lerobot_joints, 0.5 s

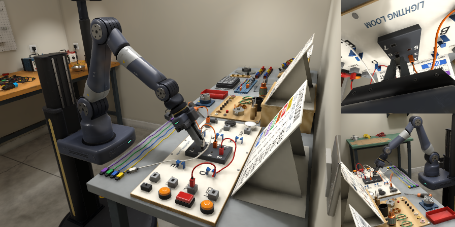R joints 4 30 93 5 22 -7, 607 -26 70, 57 0 -82, 1 100 0, 14. Torso joints 440. Base. Camera 924 -781 511, -46 81 -37, 88 48 -6
{"j1.pos": 3.5, "j2.pos": 30.2, "j3.pos": 93.2, "j4.pos": 5.1, "j5.pos": 22.2, "j6.pos": -7.0, "grip.pos": 12, "t1.pos": 439.6, "forward.pos": 0.0, "left.pos": 0.0, "turn_left.pos": 0.0}

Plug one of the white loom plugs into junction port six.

{"j1.pos": 3.4, "j2.pos": 31.0, "j3.pos": 93.7, "j4.pos": 5.3, "j5.pos": 20.8, "j6.pos": -7.1, "grip.pos": 0, "t1.pos": 439.6, "forward.pos": 0.0, "left.pos": -0.1, "turn_left.pos": 0.0}
